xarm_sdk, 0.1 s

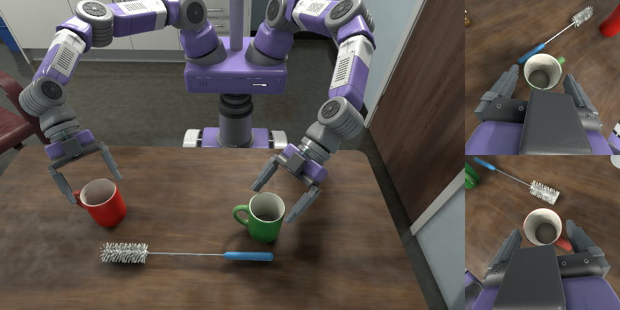R 682 -308 849, 54 45 -71, 64 -77 0, 94. L 711 94 850, 49 -59 -65, -77 -64 0, 94. Camera 1063 15 1369, -68 -2 -73, -3 100 0
right.set_servo_cartesian([681.6, -308.1, 849.0, -179.9, -44.8, 39.9])
right.set_gripper_position(846)
left.set_servo_cartesian([711.2, 94.0, 850.1, 179.9, -49.8, -49.9])
left.set_gripper_position(848)

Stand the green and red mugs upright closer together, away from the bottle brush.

right.set_servo_cartesian([692.3, -299.4, 835.9, -180.0, -44.9, 39.9])
left.set_servo_cartesian([720.5, 81.8, 837.2, 180.1, -49.9, -50.0])
